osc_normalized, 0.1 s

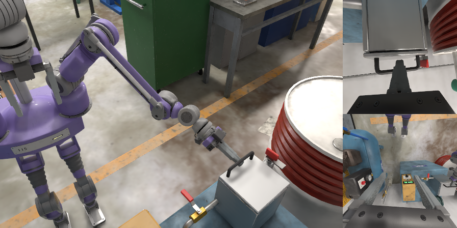R 409 60 1264, 0 0 -100, 0 100 0, 80. L 610 586 927, 83 36 -42, -40 92 0, 0. Camera 1013 83 1717, -63 36 -68, 49 87 0

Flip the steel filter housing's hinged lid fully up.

[0.000, 0.000, 0.000, 0.000, 0.000, 0.000, -1.00, 0.016, 0.002, 0.041, 0.000, 0.000, 0.000, 0.99]
